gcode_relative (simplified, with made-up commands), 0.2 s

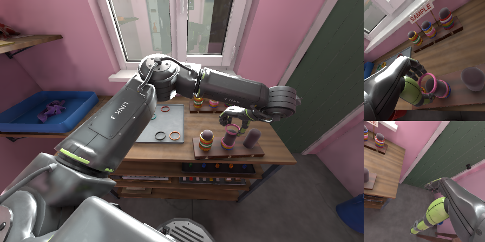R 450 -385 354, 0 0 -100, 100 0 0, 96, tips 15 -12 123, 21 106 124, 4 106 125, -13 107 122, -28 104 102. L 504 -32 146, 0 0 -100, -76 -65 0, 53, tips 15 -13 124, 21 -81 125, 4 -81 125, -12 -75 122, -28 -77 109. Base. Head 23 43. Camera 99 29 511, 67 29 -68, 39 -92 0

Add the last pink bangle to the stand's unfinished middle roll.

T2 G91 G1 X0.0 Y-0.8 Z-2.6 A0.0 B0.0 C0.0 S37.9
